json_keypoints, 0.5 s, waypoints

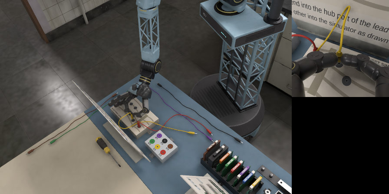R 755 280 81, 65 53 -55, 63 -78 -1, 4, tips 0 -16 158, 30 123 157, 0 11 161, -30 126 156. Base. Camera 817 1086 1157, -12 -63 -77, -93 34 -13
{"arm": {"points": [677.1, 216.5, 146.6, 747.5, 289.2, 81.1, 762.4, 270.6, 80.9], "thumb": [0.0, -16.4, 158.5], "index": [30.3, 123.4, 157.1], "middle": [0.0, 10.7, 160.6], "ring": [-30.3, 125.9, 155.9]}, "base": [0.0, 0.0, 0.000]}

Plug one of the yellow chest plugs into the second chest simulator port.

{"arm": {"points": [677.6, 215.4, 133.8, 748.7, 287.8, 69.0, 761.4, 272.3, 68.8], "thumb": [0.0, -3.1, 150.2], "index": [30.3, 123.5, 157.0], "middle": [0.0, -9.4, 147.5], "ring": [-30.3, 125.9, 156.0]}}
